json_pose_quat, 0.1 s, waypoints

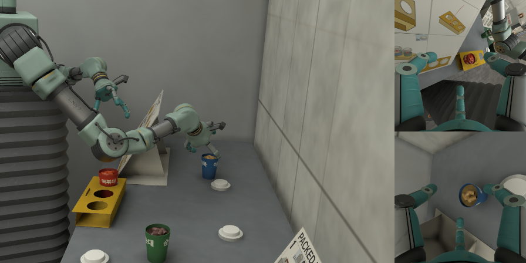R 687 -162 135, 63 48 -62, -49 -37 -79, 98, tips 0 -57 147, 49 29 147, -49 28 147. L 385 23 229, 13 -81 -57, -4 -58 81, 98, tips 0 57 147, 49 -28 147, -49 -28 147. Base. Camera -73 -1619 683, 42 86 -29, 91 -42 6
{"right": {"position": [0.687, -0.162, 0.135], "rotation": [0.392, -0.805, 0.400, -0.194], "gripper": 0.098, "thumb": [0.000, -0.057, 0.147], "index": [0.049, 0.029, 0.147], "middle": [-0.049, 0.028, 0.147]}, "left": {"position": [0.385, 0.023, 0.229], "rotation": [0.457, 0.887, 0.009, 0.067], "gripper": 0.098, "thumb": [0.000, 0.057, 0.147], "index": [0.049, -0.028, 0.147], "middle": [-0.049, -0.028, 0.147]}, "base": [0.000, 0.000, 0.000]}

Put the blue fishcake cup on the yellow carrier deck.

{"right": {"position": [0.696, -0.154, 0.121], "rotation": [0.395, -0.806, 0.398, -0.190], "thumb": [0.000, -0.056, 0.147], "index": [0.050, 0.029, 0.147], "middle": [-0.050, 0.028, 0.147]}, "left": {"position": [0.385, 0.024, 0.229], "rotation": [0.456, 0.888, 0.015, 0.066], "index": [0.050, -0.029, 0.147]}}
